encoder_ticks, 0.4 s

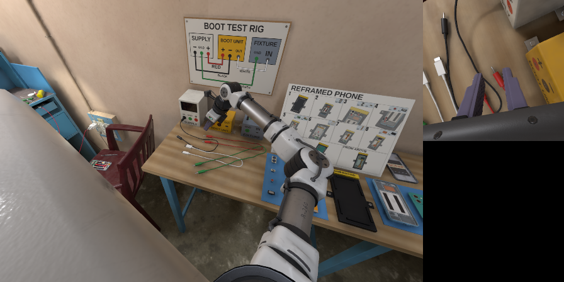R joints 4 84 -77 78 92 -77 -23, 725 439 72, -6 44 -89, 99 11 -1, 26. Torso joints 615. Base. Camera 236 50 553, 59 44 -68, 60 -80 0
2089,3004,1171,2936,3100,1171,1783,26,615,0,0,2048

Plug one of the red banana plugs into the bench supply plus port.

2111,2977,1173,2943,3103,1177,1721,26,615,0,0,2048
